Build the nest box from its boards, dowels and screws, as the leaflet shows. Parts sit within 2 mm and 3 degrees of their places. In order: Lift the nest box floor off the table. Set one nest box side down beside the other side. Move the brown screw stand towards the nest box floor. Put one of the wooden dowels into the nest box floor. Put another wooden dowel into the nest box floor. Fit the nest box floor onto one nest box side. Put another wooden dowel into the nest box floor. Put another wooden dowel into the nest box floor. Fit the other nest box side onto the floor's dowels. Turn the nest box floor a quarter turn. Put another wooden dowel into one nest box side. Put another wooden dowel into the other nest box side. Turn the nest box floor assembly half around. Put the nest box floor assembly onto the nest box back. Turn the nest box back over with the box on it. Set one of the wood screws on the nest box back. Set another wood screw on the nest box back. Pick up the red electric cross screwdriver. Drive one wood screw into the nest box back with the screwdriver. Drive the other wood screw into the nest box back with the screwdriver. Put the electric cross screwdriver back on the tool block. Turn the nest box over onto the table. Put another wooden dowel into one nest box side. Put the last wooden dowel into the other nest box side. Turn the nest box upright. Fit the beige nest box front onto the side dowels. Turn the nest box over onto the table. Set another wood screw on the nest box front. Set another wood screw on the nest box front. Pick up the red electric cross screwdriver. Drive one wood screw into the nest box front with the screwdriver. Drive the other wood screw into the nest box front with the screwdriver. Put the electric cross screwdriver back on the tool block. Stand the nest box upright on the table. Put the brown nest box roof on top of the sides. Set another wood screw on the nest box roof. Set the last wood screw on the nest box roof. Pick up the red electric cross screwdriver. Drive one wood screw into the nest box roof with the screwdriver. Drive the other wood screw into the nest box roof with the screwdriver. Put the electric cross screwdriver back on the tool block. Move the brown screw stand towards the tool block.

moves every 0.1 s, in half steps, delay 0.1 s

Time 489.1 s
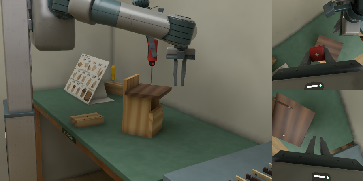C514 R555585625500600500600500491020e539515541 L527554655528596504510501400042e484465730

hold
hold
L496514499
hold
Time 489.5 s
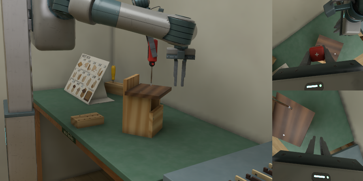C514 R555585625500600500600500491020e539515541 L527555655528596504510501401042e485465730

L496516499
L496522499
L496524499
hold
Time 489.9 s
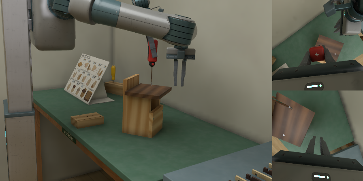C514 R555585625500600500600500491020e539515541 L527555655528596504510501401042e485465730

L496524499
hold
L498524498
L498524498
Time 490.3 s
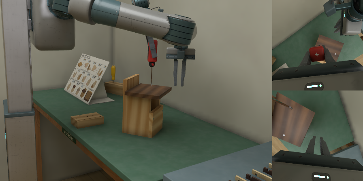C514 R555585625500600500600500491020e539515541 L527556655528596504510501401042e485466730

L496524499
L496524499
L496524499
hold
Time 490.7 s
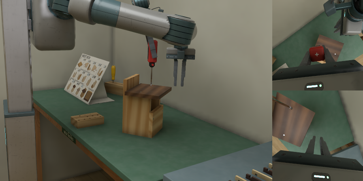C514 R555585625500600500600500491020e539515541 L527556655528596504510501401042e485466730

L498524498
L498524498
L496526499
hold
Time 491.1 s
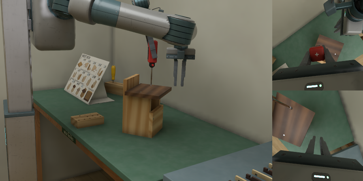C514 R555585625500600500600500491020e539515541 L527556655528596504510501401042e485466730

hold
L498526500
hold
L498526498
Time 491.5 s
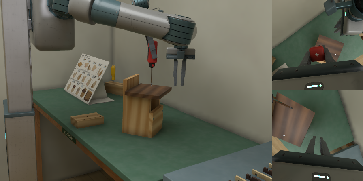C514 R555585625500600500600500491020e539515541 L527557655528596504510501401042e485466730

hold
L496526499
hold
L496526499
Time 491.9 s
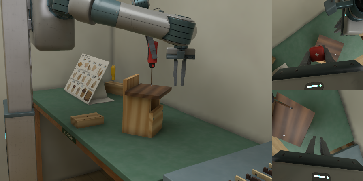C514 R555585625500600500600500491020e539515541 L527557655528596504511501401042e485467730

hold
L498526498
L498526498
L498526498
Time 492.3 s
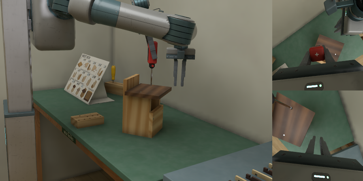C514 R555585625500600500600500491020e539515541 L527557655528596504511501401042e485467730

L496526499
L496528499
hold
hold
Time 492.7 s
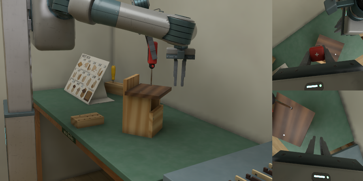C514 R555585625500600500600500491020e539515541 L527558655528596504511501401042e485467730

hold
L498526500
hold
hold
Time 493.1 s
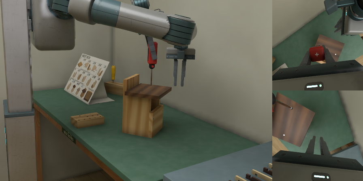C514 R555585625500600500600500491020e539515541 L527558655528596504511501401042e485467730

hold
L496524499
hold
hold
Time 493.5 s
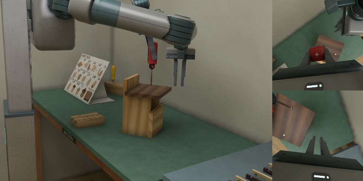C514 R555585625500600500600500491020e539515541 L527558655528596504511501401042e485468730

hold
hold
hold
hold
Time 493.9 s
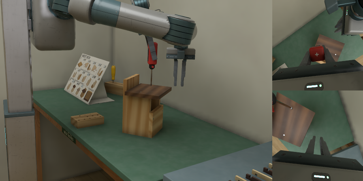C514 R555585625500600500600500491020e539515541 L527558655528596504511501401042e486468730

hold
hold
hold
L498522498
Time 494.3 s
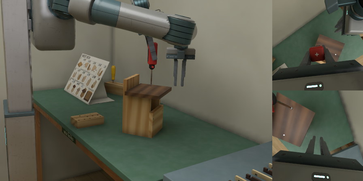C514 R555585625500600500600500491020e539515541 L527559655528596504511501401042e486468730

hold
L496524499
hold
L496524499
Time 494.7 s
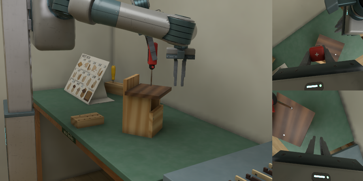C514 R555585625500600500600500491020e539515541 L527559655528596504511501401042e486468730

Le501516506
hold
L498526498
hold
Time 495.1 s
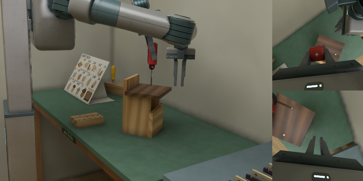C514 R555585625500600500600500491020e539515541 L527559655528596504511501401042e486468730

hold
L496526499
hold
L496526499
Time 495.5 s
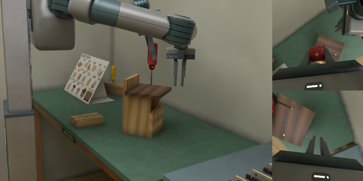C514 R555585625500600500600500491020e539515541 L527559655528596505511501401042e486468729

hold
hold
L496526499
hold
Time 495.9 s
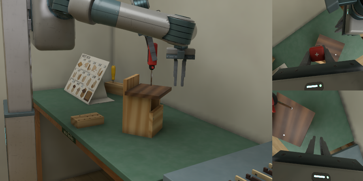C514 R555585625500600500600500491020e539515541 L527559655528596504511501401042e486468729

hold
hold
L498526498
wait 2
L496500499
